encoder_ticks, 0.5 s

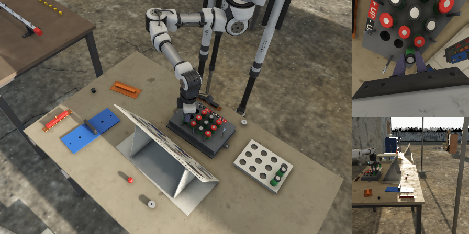R joints 63 93 -91 116 -88 87 -67, 679 -38 887, 0 0 -100, 87 50 0, 25. Torso joints 628. Base. Camera 1340 180 1839, -54 -22 -81, -42 91 3
2765,3106,1007,3370,1046,3042,1287,25,628,0,0,2048

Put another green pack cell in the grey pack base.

2764,3098,992,3370,1031,3032,1288,0,628,0,0,2048
